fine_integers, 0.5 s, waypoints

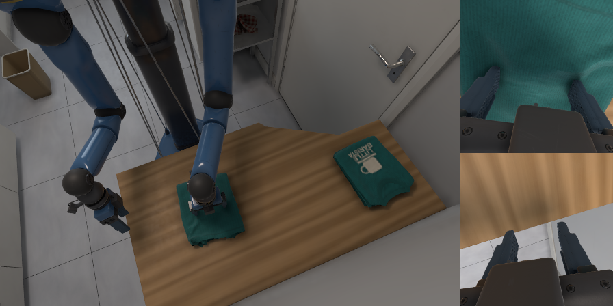R 448 -285 91, 34 12 -93, 94 1 34, 55. L 490 -7 24, 0 0 -100, -9 -100 0, 94. Base. Camera 763 8 987, -42 12 -90, 36 93 -4
44790,-28464,9103,20461,21097,4906,5507,48986,-675,2388,31353,-1403,63,9394,0,0,0

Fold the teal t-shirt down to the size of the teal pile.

44800,-28464,9098,20461,21098,4904,5507,47012,-635,2224,30907,-5506,32,9400,-20,0,0
